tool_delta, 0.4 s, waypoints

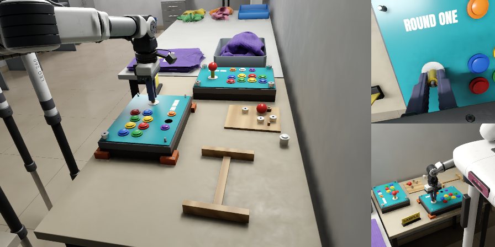R -138 399 838, 0 100 -1, -15 -1 -99, 13. Base. Camera 480, -4 52 85, 100 7 0

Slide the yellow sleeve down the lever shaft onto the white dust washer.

R500500504500500501487 B500500500
